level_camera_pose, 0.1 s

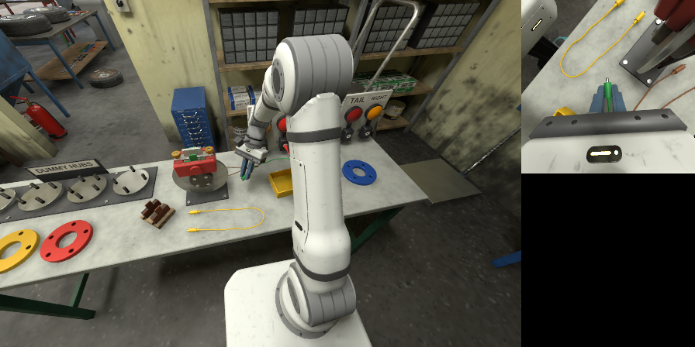R -59 556 477, -26 89 -38, -83 0 56, 13. Base. Head -10 49. Camera 654, 0 75 66, 100 0 0
R485639369474589462417500556013 B500500500 E500500

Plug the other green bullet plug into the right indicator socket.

R493628374466588467430500571000
